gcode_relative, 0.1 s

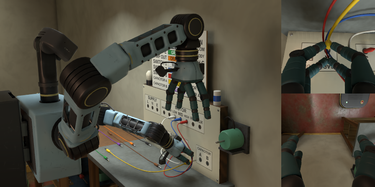R 320 -420 443, 0 0 -100, 0 100 0, 112, tips 19 -66 131, 19 66 131, -19 66 131, -19 -66 131. L 634 28 87, 75 4 -66, -5 100 0, 6, tips 18 11 130, 19 -11 130, -19 -6 128, -19 5 129. Base. Camera -227 -1213 691, 45 87 -20, 89 -46 -3

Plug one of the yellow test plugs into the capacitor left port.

T2 G91 G1 X0.3 Y-0.1 Z-0.1 A0.0 B0.0 C0.0 S0.0
T2 M100 (thumb) 0.0 2.1 1.6
T2 M100 (index) 0.0 -3.5 2.0
T2 M100 (middle) 0.0 -4.2 2.8
T2 M100 (ring) 0.0 3.4 1.7
